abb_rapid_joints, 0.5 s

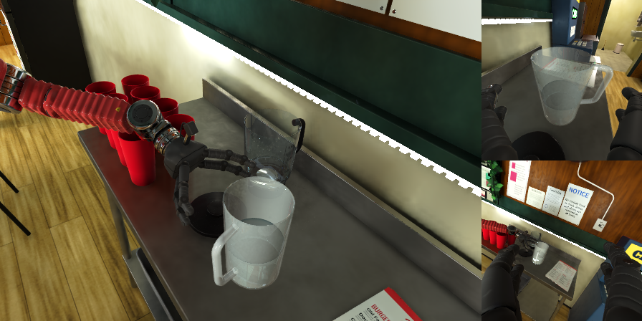R joints 34 21 3 116 101 -83 39, 455 -108 518, 13 99 -7, 92 -10 37, 126, tips 18 -74 147, 18 74 147, -18 74 147, -18 -74 147. L joints -43 28 37 112 -79 30 -152, 351 515 163, 93 -13 -33, -13 -99 2, 126, tips 19 94 134, 18 -93 134, -18 -93 134, -18 94 134. Torso joints 617. Camera 630 83 638, -39 69 -60, 86 51 3
T_ROB_R: MoveAbsJ [34.4,20.5,2.7,115.9,101.1,-83.2,38.7], vmax, fine, tool0;
T_ROB_R: g_MoveTo 126.1;
T_ROB_R: Set_thumb [18.4,-73.8,146.7];
T_ROB_R: Set_index [18.4,73.6,146.7];
T_ROB_R: Set_middle [-18.4,73.6,146.7];
T_ROB_R: Set_ring [-18.4,-73.6,146.7];
T_ROB_L: MoveAbsJ [-43.2,27.8,37.2,112.5,-79.3,30.1,-151.5], vmax, fine, tool0;
T_ROB_L: g_MoveTo 126.1;
T_ROB_L: Set_thumb [18.6,93.6,133.6];
T_ROB_L: Set_index [18.4,-93.4,134.1];
T_ROB_L: Set_middle [-18.4,-93.3,134.3];
T_ROB_L: Set_ring [-18.4,93.5,133.8];
Set_torso [617.2];

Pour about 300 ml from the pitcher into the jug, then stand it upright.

Stop;
